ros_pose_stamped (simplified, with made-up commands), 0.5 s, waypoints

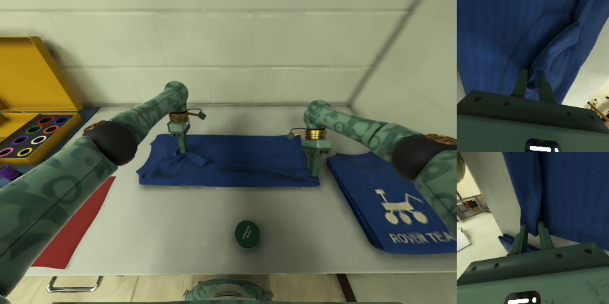R 487 -311 833, -66 -1 -75, 75 1 -66, 22. L 599 182 838, -35 0 -94, -94 -2 35, 22. Base. Head 0 49. Camera 173 0 1301, 66 0 -75, 0 -100 0
right_pose: {position: {x: 0.4873, y: -0.3110, z: 0.8332}, orientation: {x: -0.658, y: -0.665, z: 0.252, w: 0.248}}
right_gripper: {position: 0.0221}
left_pose: {position: {x: 0.5986, y: 0.1821, z: 0.8380}, orientation: {x: 0.702, y: -0.689, z: -0.128, w: 0.125}}
left_gripper: {position: 0.0224}
base: {forward: 0.0000, left: 0.0000, turn_left: 0.000}
head: {pan: 0.000, tilt: 0.849}

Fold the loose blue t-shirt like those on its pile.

right_pose: {position: {x: 0.4948, y: -0.3116, z: 0.8410}, orientation: {x: -0.660, y: -0.667, z: 0.246, w: 0.242}}
right_gripper: {position: 0.0301}
left_pose: {position: {x: 0.6030, y: 0.1811, z: 0.8451}, orientation: {x: 0.702, y: -0.691, z: -0.124, w: 0.120}}
left_gripper: {position: 0.0304}
base: {forward: 0.0001, left: 0.0000, turn_left: 0.000}
head: {pan: -0.002, tilt: 0.849}
